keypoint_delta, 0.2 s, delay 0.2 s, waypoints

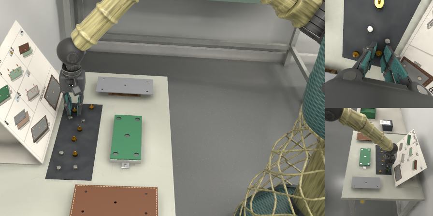R -236 893 1065, -1 100 0, -100 -1 -6, 22. Base. Camera 918, 5 63 77, 100 -9 0

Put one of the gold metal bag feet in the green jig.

R500499500477500498521501501
